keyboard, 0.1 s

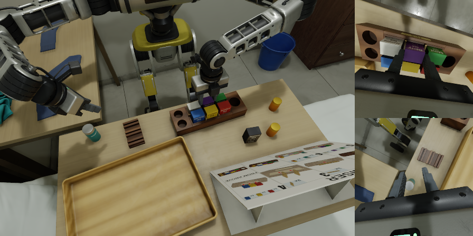R -286 493 348, 25 91 35, 81 0 -59, 37. L 79 600 436, 0 100 0, 95 0 32, 42. Base. Camera 1471, -4 86 51, 100 5 0

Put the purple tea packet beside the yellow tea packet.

L> z15
